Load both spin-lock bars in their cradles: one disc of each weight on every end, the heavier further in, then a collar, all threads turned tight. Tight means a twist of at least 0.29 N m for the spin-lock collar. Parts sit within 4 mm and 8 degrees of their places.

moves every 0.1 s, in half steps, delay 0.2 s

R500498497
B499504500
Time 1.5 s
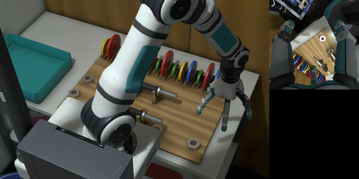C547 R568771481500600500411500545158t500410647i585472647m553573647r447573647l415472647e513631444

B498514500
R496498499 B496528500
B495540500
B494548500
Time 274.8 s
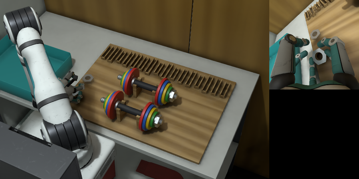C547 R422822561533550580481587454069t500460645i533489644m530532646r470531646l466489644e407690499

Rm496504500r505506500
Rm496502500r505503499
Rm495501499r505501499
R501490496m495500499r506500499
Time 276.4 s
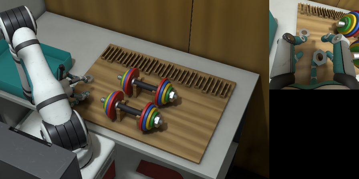C547 R429819555558555560539546420077t500454647i543486647m528536646r470538647l457486646e405686495

R521498481439488471500r512496498
R521496481437488480500r513496498
R522498479436488487500m490498498
R522498479437486492500r513497498
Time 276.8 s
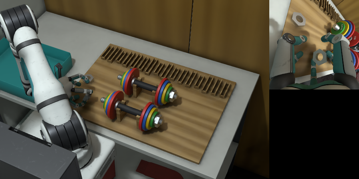C547 R433819550567563540552498415076t500454647i543486647m528536647r470536647l457486646e406685494

R524496481437484498500m489499498r514498498
R521496484444484506500
R518498484454486509500m488499498
R519500487469492506500m488500498r515498498
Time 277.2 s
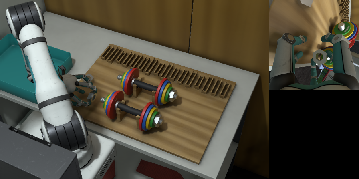C547 R438820545567573515560459431076t500454647i543486647m529536647r471536647l457486646e412682495

R519500487485496503500m487500498r515499498
R517502488493498502500
R513500490m486500497r515499497
R508500494
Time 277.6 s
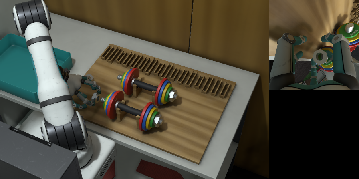C547 R441820543562578504566450444076t500454647i543486647m529536647r472536647l457486646e417681496

Rr516499497
R503498497m485499497
hold
Rm484498497r516500497
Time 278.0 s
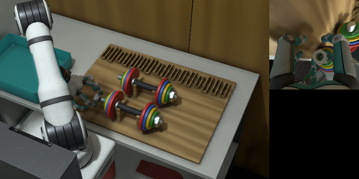C547 R442821542562578503566450444077t500454647i543486647m529538646r472536647l457486646e418681496

hold
Rm483498497r517500497
R504498498500500497500
R510498498500498497500
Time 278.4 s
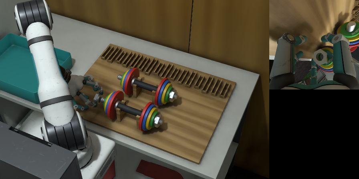C547 R443821542562578503566450444078t500454647i543486647m529538646r472537647l457486646e418681496

R513496497m482498497
R512496494
R509498492m481498497r518499496
R509498492501500498500m481497497
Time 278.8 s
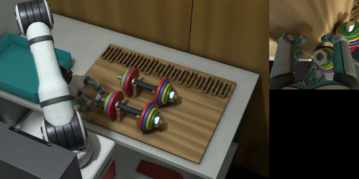C547 R445821542563577504566449445078t500454647i543486647m529538646r472537647l457486646e419681496

R508496494511500493500m480497497r518499496
R505496494520500488500
R504498495527500486500r519501497
R503498497528500484500m480499496
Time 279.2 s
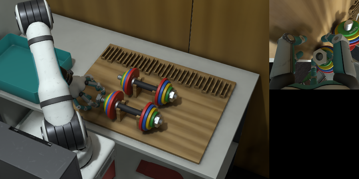C547 R446821541565575508565450442076t500454647i543486647m529536647r472535646l457486646e419680496

R503498497528500484500m479499496
R503498497529500487500r519502497
R503496497529500487500m479500495r520502497
R503496497529500487500
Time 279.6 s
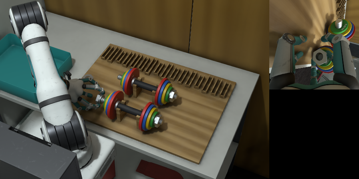C547 R446820542573565522559456433076t500454647i543486647m529536647r472536646l457486646e414683496

R500498497519500490500m479500495
R496498499m478500495r521502497
R493498499
R492498501r521501496
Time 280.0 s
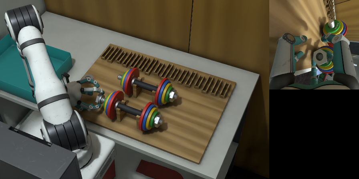C547 R446820543577555532556463426077t500454647i543486647m529537647r472537647l457486646e409687498

R493496499
R494496498m477495494r522498495
hold
Rm477493494r522497495
R494496498502500501500t500498500i502499500m477494494r521498495l498499500
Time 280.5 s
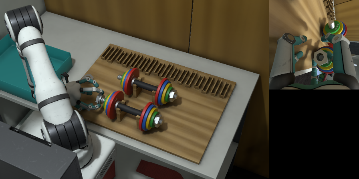C547 R445820543577555532557463426081t500454647i543486647m529541647r472540647l457486646e409688498

R494492495505490507500t500495500i505498500m479497494r519500495l495498500
R495488491509480515500t500492500i508497500m482500495r516503496l492497500
R494488488510476519500t500490500i510497500m485503495r514506496l490497500
R494488488509476518500t500492500i509497500m487504496r513508497l492497500
R493490489504484511500t500495500m488504497r512507497
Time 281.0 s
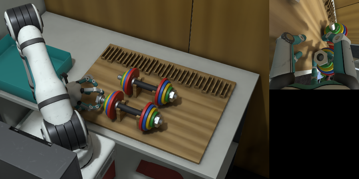C547 R445819543571558540564469430086t500449647i547484647m528542647r471542647l452484646e410684496

R496494492502496504500m489503497r511507498
R497496495i501500500m489503498r510506498
R495496496m490503498l499500500
R495496496m491503499r509505499
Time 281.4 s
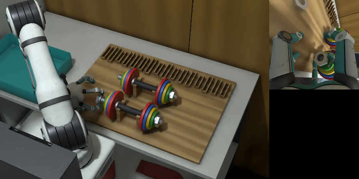C547 R443818543560562550575479437097t500442647i556482647m528547646r470547646l445482646e413679493

R494496498
R486494501
R477492507m492500499
R478484505498504499500m493498499r506498499
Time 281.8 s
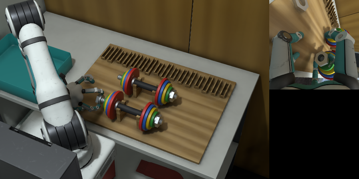C547 R442818543560562550575479437101t500441647i556482647m529550646r470551646l444482646e413680493

R486478499497508497500m494496500r506495500
R496476492491520495500m496496500r506493500
R506478487484534492500m500498500r506492500
R514478480479544491500m508498501r504495500
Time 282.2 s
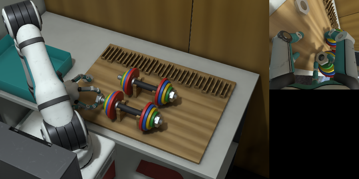C547 R439817544561562549573478436104t500441647i556482647m526551645r469556646l444482646e411678491

R515478476476548491500m510499501r496497500
R516478474476550491500m508499501r492499501
R516478474476548491500m504500500
R513480477479542494500m502500500r496501500
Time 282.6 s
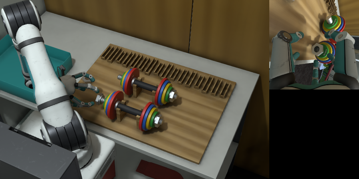C547 R440812540574563523553466422097t500441647i556482647m528548646r474548646l444482646e411678491

R510486482484532495500r498501500
R506490487491520495500
R505494491495512496500
R504496495
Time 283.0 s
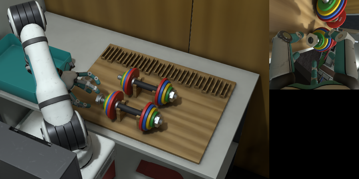C547 R443808534579559485522450416101t500441647i556482647m534547647r466547647l444482646e413682496

R503498497498502499500
hold
hold
hold
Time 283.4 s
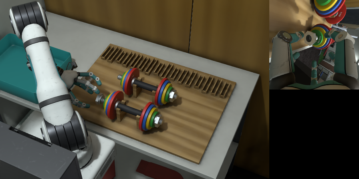C547 R444807533579558479516447417102t500441647i556482647m534547647r466548647l444482646e414684497

Rt500505503i497502502m498497502r502497502l503502503
Rt500530505i489505506m493490506r508491506l511506507
Rt500553500i478510508m485481508r516481508l522512508
Rt500566486i476511506m484479506r517480506l523513506
Rt500553480i478510503m486481503r516482503l521511502
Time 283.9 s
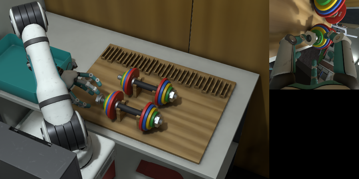C547 R444807533579557479516447417082t500459652i551485651m531543651r469543651l449485652e414684497

hold
Rt500511493i491504499m495493499l510504499
Rt500501500i494502497m496495497r503494496l507502497
Rt500494505i493500487m496495487r503493486l508499486
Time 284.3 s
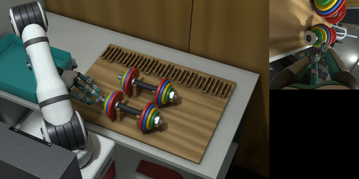C547 R444807533579557479516447417036t500521634i528495656m516523656r486525656l471497656e414684497

Rt500482512i496498469m498497469r500495469l504496469
Rt500479512i504495460m503504460r495503462l496493460
Rt500484509i509495468m504507467r496506469l491494469
Rr498507484
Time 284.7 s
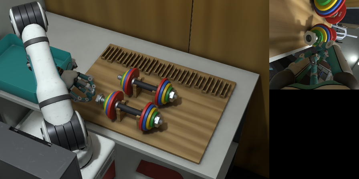C547 R444807533579557479516447417020t500516638i516497633m513514635r487514635l484497632e414684497

Rt500497501r498504492
Ri502499498m501502498r499503497l498499498
R503496500t500498501r499501497
R511492506502500501500
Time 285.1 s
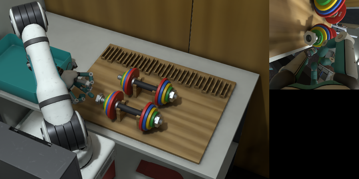C547 R444807533579557479516447417020t500501646i525492609m515521609r485521610l475492609e414684497

R521490512500502503500
R528504510
R528524500
R511532483
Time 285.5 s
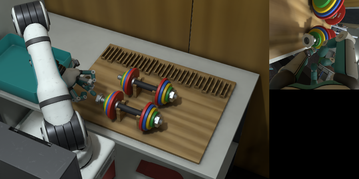C547 R447806535578558478516447416020t500500646i526492608m516522608r484522608l475492608e416683497

R494532469
R491540472t500495503
R495548483t500494504
R489540488t500492505
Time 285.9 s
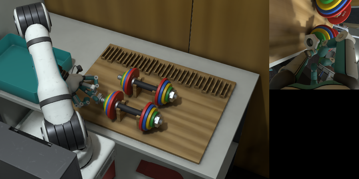C547 R448812532578558478516447417023t500504644i526492608m516522608r484522608l475492608e416686500

R478518490
R478468505t500494503
R491422524t500499500
R521428553t500502499
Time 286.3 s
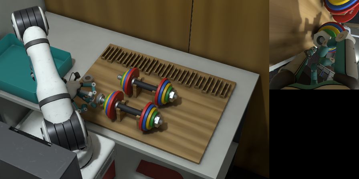C547 R444819530579558478516447417021t500498648i526492608m516522608r484522608l475492608e412691502

R550462569t500503498
R548496542t500502499
R527514499
R502514466
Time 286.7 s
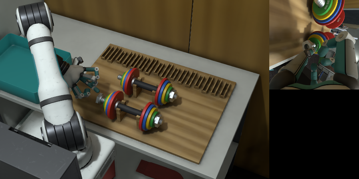C547 R449807540578559478516447416021t500499647i526492608m516522608r484522608l475492608e418686500

R488506451
R482516449
R483530458t500496502
R491542472
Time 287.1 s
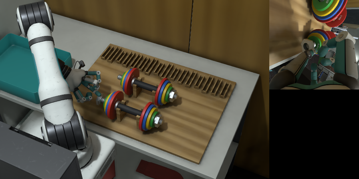C547 R450809535578558479516447416023t500504645i526492608m516522608r484522608l475492608e418685500

R496546486t500494503
R489538488t500492504
R478518490t500491505
R481470505t500493504
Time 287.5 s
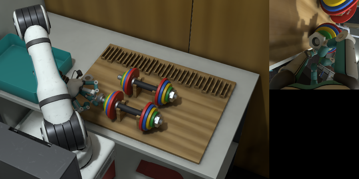C547 R448818530579558478516447417023t500504644i526492608m516522608r484522608l475492608e414689501

R491424526t500500501
R521428553t500503499
R550460569
R548496542
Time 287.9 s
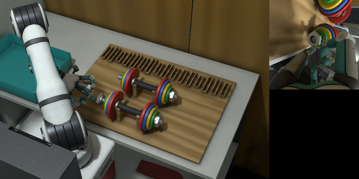C547 R444812532578558479516447417023t500496649i526492608m516522608r484522608l475492608e414686499

R528516497t500501499
R502514466
R485506452
R479514450
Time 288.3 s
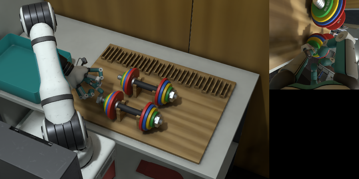C547 R453809540578558478516447417020t500500647i526492608m516522608r484522608l475492608e420686501

R483528458t500496502
R491542472t500495503
R497548485t500494504
R489540488
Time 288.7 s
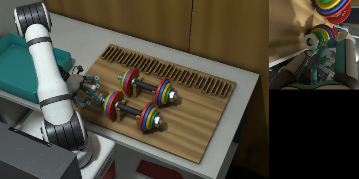C547 R449812532579558479516447417023t500504644i526492608m516522608r484522608l475492608e416686499

R479518491t500492505
R481468505t500494503
R491424526t500500499
R521428553t500502498
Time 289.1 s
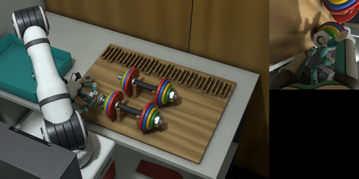C547 R446819529579558478516447417021t500498648i526492608m516522608r484522608l475492608e413691502

R550462569t500503498
R547496541
R527516496
R502514466
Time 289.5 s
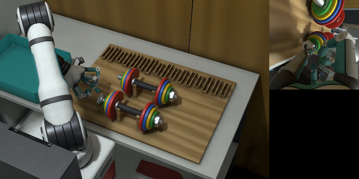C547 R451807541578559478516447416020t500500646i526492608m516522608r484522608l475492608e418685500

R487506453
R481514451
R484528456t500496502
R490542471t500495503
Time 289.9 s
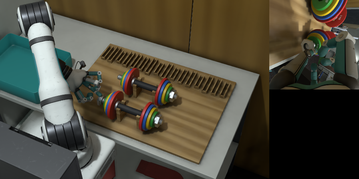C547 R452809536578558479516447416022t500503644i526492608m516522608r484522608l475492608e418685500

R496548486t500494504
R488538490
R478518490t500491505
R481470505t500494503
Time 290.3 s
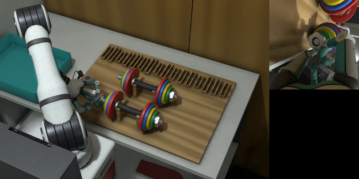C547 R449818529579558478516447417023t500504644i526492608m516522608r484522608l475492608e415689501

R491424526t500499500
R522428552t500503499
R550462569t500503498
R547496543
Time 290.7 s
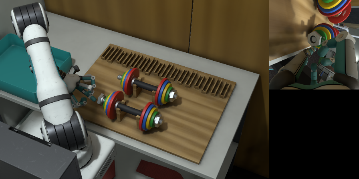C547 R446810533578559479516448416022t500497648i526492608m516522608r484522608l475492608e414686499

R527514499
R502514466
R485506452
R482514449
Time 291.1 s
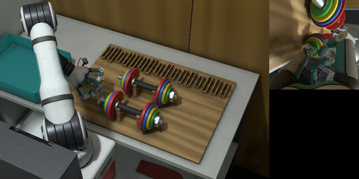C547 R454809539578558478516447417020t500500646i526492608m516522608r484522608l475492608e420686501

R484530456t500498502
R491542472500500500500
R496548486t500495503
R489538488
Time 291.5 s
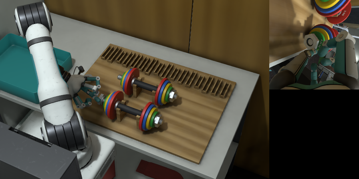C547 R450812531579558479516447417023t500504644i526492608m516522608r484522608l475492608e417685499

R476520488t500493504
R474486494t500493504
R482452503t500498501
R498438512t500501500
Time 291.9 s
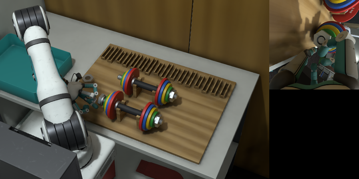C547 R446819528579558479516447417020t500500647i526492608m516522608r484522608l475492608e413691502

R513442516t500502499
R517464511
R514486499
R508498494
